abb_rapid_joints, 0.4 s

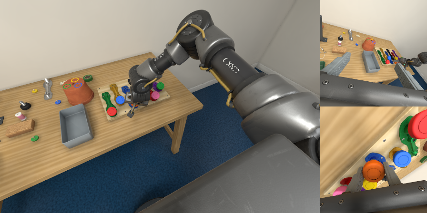R joints 99 12 -132 94 -43 -28 -161, 642 -133 59, 57 2 -82, 39 87 30, 47. L joints -19 61 63 142 -65 4 -64, 414 413 350, 84 -44 -31, -37 -89 25, 110. Torso joints 747. Base. Camera 120 -33 625, 59 -29 -76, -44 -90 0
T_ROB_R: MoveAbsJ [98.7,11.6,-131.9,94.5,-42.6,-28.5,-160.7], vmax, fine, tool0;
T_ROB_R: g_MoveTo 46.8;
T_ROB_L: MoveAbsJ [-19.0,61.3,63.5,142.2,-65.2,4.4,-64.3], vmax, fine, tool0;
T_ROB_L: g_MoveTo 110.0;
Set_torso [747.3];
Set_base [0.0,0.0,0.0];

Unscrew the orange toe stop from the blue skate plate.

T_ROB_R: MoveAbsJ [99.1,11.8,-131.7,95.1,-42.9,-28.5,-160.4], vmax, fine, tool0;
T_ROB_R: g_MoveTo 35.7;
T_ROB_L: MoveAbsJ [-19.1,61.2,63.5,142.2,-65.2,4.4,-64.3], vmax, fine, tool0;
